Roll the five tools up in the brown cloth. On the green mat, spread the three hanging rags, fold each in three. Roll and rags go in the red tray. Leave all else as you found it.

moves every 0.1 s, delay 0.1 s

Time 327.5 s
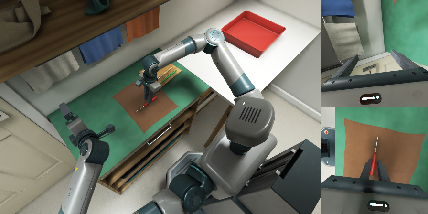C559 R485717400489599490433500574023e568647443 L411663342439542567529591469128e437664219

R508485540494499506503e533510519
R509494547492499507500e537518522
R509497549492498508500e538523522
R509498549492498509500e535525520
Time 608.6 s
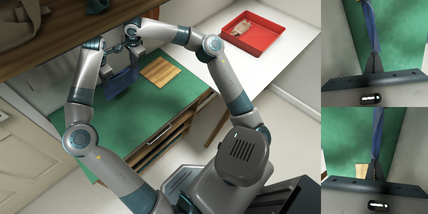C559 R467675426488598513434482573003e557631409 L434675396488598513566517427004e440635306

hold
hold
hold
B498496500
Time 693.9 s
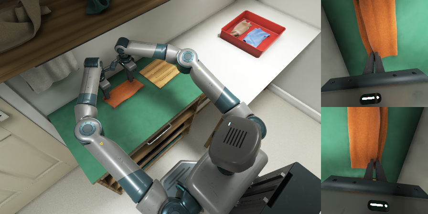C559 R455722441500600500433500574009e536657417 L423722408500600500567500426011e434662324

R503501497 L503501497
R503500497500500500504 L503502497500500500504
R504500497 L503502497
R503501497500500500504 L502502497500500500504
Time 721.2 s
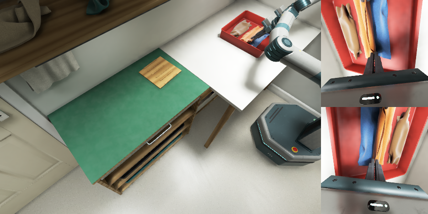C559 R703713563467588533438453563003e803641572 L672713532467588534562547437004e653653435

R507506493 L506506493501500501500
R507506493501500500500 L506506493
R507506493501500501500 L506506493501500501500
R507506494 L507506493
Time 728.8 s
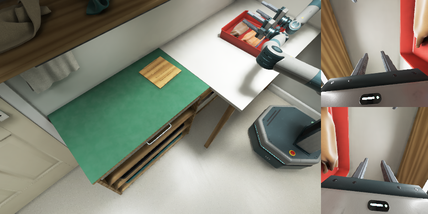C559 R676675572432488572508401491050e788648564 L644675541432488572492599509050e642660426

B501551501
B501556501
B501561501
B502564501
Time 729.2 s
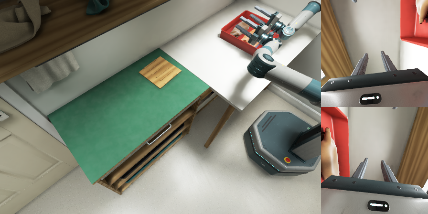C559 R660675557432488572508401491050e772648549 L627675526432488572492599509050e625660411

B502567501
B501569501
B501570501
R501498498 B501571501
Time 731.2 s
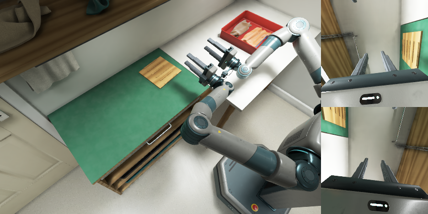C559 R571675474431488571508401491050e683648467 L539675442431488571492599509050e539660328

B502507500
B502513499
B503520499
B505527499
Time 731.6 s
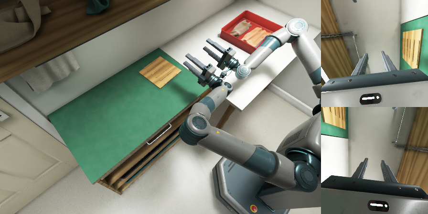C559 R569675473431488571509401491050e680648465 L537675441431488571491599509050e536660326

B506532499
B507537498
B508542498
B509547498
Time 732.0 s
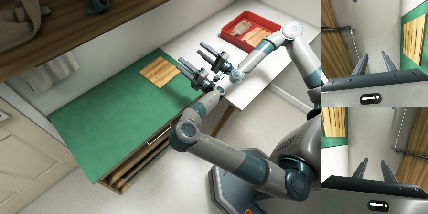C559 R557675465431488571509401491050e669648458 L525675433431488571492599509050e524660319

B509552498
B510556498
B511560498
B512563498
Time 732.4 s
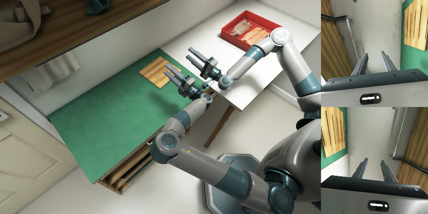C559 R539675453431488572508401491050e651648445 L507675422431488572492599509050e505660307

B512566498
B512568497
B513569497
B513570497
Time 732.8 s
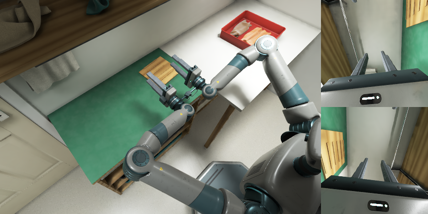C559 R516675437432488572508401491050e628648429 L483675406432488572492599509050e481660292

B513571498
B513571497
B513570497
B513569497
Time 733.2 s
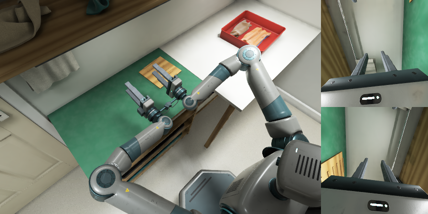C559 R491675421433488573508401491050e602648411 L458675390433488573492599509050e454660276

B513568498
B512566498
B511562498
B511559497
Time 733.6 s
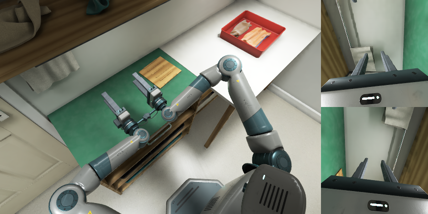C559 R466675405433488573508401491050e578648395 L433675375433488573492599509050e428660260

B510556498
B509552498
B509547498
B508542498
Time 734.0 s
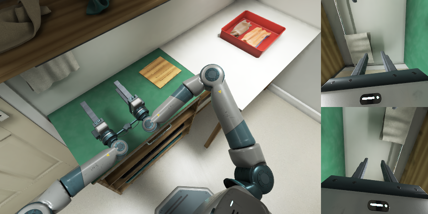C559 R445675393434488574508401491050e557648381 L412675362434488574492599509050e407660248

B507537499
B506532499
B505526499
B503519499
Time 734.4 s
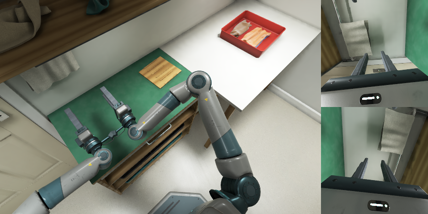C559 R432675384434488574508401491050e543648373 L398675354434488574492599509050e393660240

B502513499
B502508500
hold
hold
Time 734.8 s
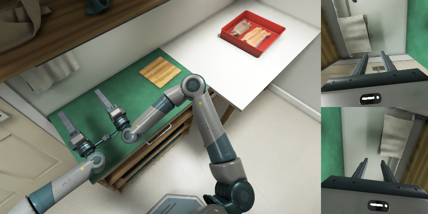C559 R427675381434488574508401491050e538648369 L393675351434488574492599509050e387660237

hold
hold
hold
hold
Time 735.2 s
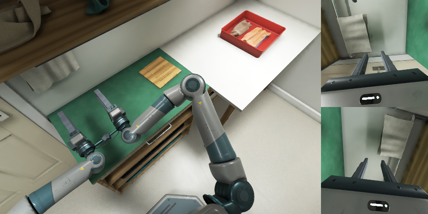C559 R426675381434488574508401491050e538648369 L393675351434488574492599509050e387660237

hold
R497498503503500502500 L496498503503500502500
R492496508506500505500 L490496506506500505500
R485494515509500509500 L482495512509500509500
R481493521512499511500 L476493515512500511500
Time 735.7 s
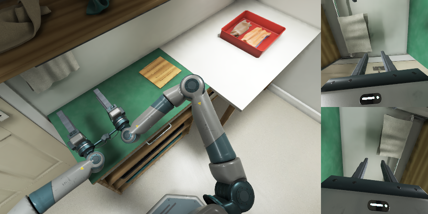C559 R425674382434484574510401488050e537649369 L392674352434484574490599512050e387661237

R479492523514499513500e480525499 L473492517514499513500e502521512
R479491524515499513500e476526497 L473492518515499514500e504522515
R478491523516499514500e473527495 L474491518515500514500e506524517
R479492522515499513500e473529494 L474492517515500514500e507524519
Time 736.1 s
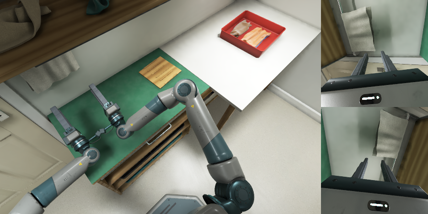C559 R418672390438464570524407473050e531657369 L382672358437464569476593527050e387668240

R482494518513499511500e475526493 L478494514513500512500
R487494514510500509500 L483495510510500509500
L491496505506500505500
R498496502503500503500
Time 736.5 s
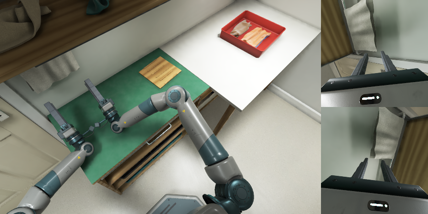C559 R411670397444445562537416460050e523665367 L374670364444445562463584541050e390675246

R501498500
L501498499
hold
hold
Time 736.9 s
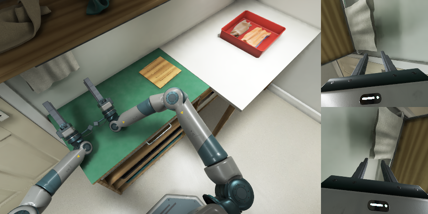C559 R410670398445442560539418457050e521667367 L373670364445443561461582542050e390676247

hold
R499497501 L500497501
R497495502 L499496503
R495491504 L497494506
R494489506 L496494508
R492488507 L496493509
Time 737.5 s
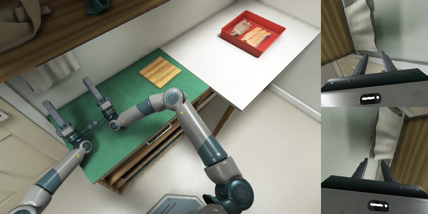C559 R409669399445442561539418457050e521667366 L372669365445443561461582542050e390676247

R492487508 L495492508
R491487508 L495492508
R492487507 L495492509
R492487507 L495492509
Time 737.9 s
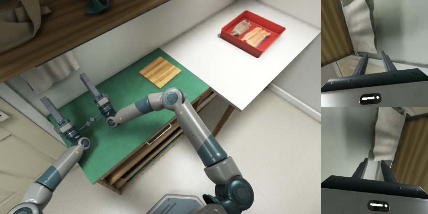C559 R406665402445442561539418457050e520666365 L370667369445443561461582543050e391675249

R492488507e493496495 L495493509e506498509
R493489506 L496494507
R495491505 L497495505
hold
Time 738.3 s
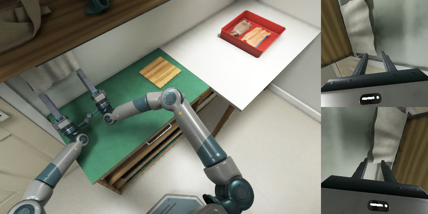C559 R403661405445442560539418457050e518664364 L368665372445443561461582543050e393674252

L500497501
L501498500
hold
hold
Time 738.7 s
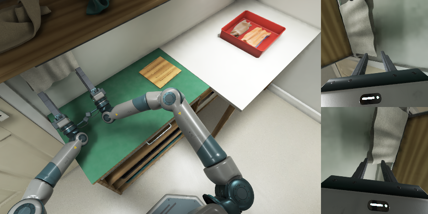C559 R402660406445442561539418457050e518664364 L368664373445443561462582542050e393674252

R500498500 L501498500
R500496500 L500496500
R499494501 L499494501
R499493502 L498492501
R499493502499500499500 L498491501
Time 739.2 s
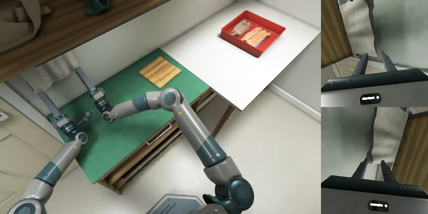C559 R402659406445442561539418457050e517663364 L367663373445443561462582542050e393674252

R499492502 L499491501
R500491501 L500491500500500501500
R500491501 L500491500
R501491500 L500491499
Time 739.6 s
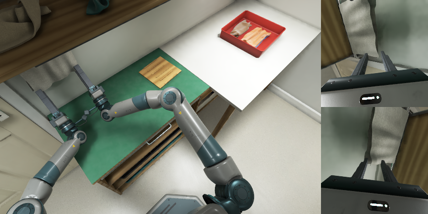C559 R401657407445443561538418458050e518662364 L367661374445443561461582542050e394673252

R502491499 L501492498
R503491497 L503492497
R504491496 L504492496
R505492495 L505492495
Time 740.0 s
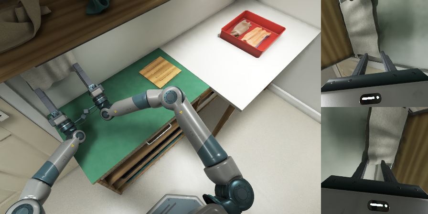C559 R401654407444444561538417458050e518661364 L367658374445442561461582542050e393672252

R505493495 L505493495
R506494494 L505493494e500495499
R505494494e501496499 L504494495
R505495495e500496499 L504494495
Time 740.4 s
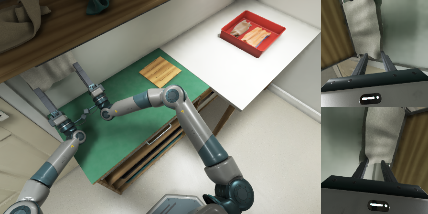C559 R403652405445444561538417458050e520659364 L368656372445442561461582542050e393670250

R504495496 L504495496
hold
hold
R501499499
